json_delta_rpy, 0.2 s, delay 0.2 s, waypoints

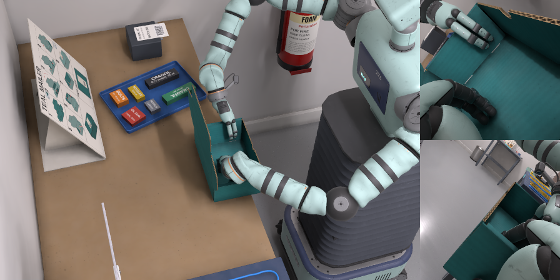R 476 -133 826, -13 14 -98, 1 99 14, 20, tips 13 27 103, 18 59 105, 3 60 105. L 541 30 815, 5 -1 -100, -4 100 -2, 48, tips 13 -9 104, 18 -70 106, 3 -69 105. Base. Camera 922 1069 2307, -19 -61 -77, -96 28 2

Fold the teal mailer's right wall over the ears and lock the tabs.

{"right": {"position": {"x": -0.1, "y": -1.3, "z": 0.3}, "rotation": {"roll": 0.2, "pitch": 0.2, "yaw": 0.3}, "grip": 0.00, "thumb": {"thumb_x": 2.9, "thumb_y": 23.3, "thumb_z": -9.0}, "index": {"index_x": -1.3, "index_y": -22.9, "index_z": -7.4}, "middle": {"middle_x": 0.8, "middle_y": -11.9, "middle_z": -3.3}}, "left": {"position": {"x": -0.4, "y": 1.2, "z": -10.2}, "rotation": {"roll": 0.6, "pitch": 0.0, "yaw": 0.0}, "grip": 0.58, "thumb": {"thumb_x": -0.3, "thumb_y": -0.1, "thumb_z": 0.3}, "index": {"index_x": -0.3, "index_y": 0.9, "index_z": 0.3}, "middle": {"middle_x": 0.0, "middle_y": -0.2, "middle_z": 0.0}}}
